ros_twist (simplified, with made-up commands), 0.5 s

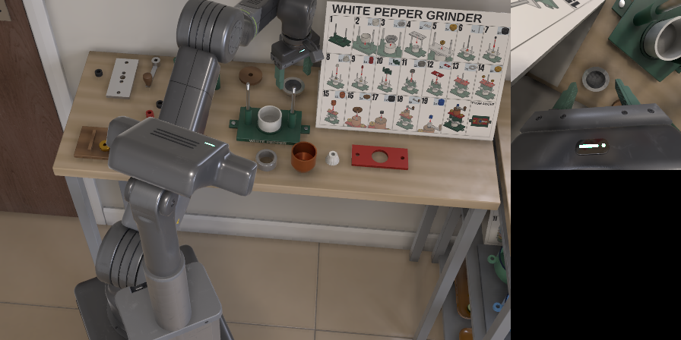R 483 -525 50, 0 0 -100, -19 98 0, 72. Base. Camera -630 86 1372, 54 -25 -80, -41 -91 1

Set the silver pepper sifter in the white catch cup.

twist: {linear: {x: -0.001, y: -0.001, z: -0.045}, angular: {x: 0.00, y: 0.00, z: 0.00}}
gripper: {position: 0.072}
cmd_vel: {linear: {x: 0.000, y: 0.000}, angular: {z: 0.000}}
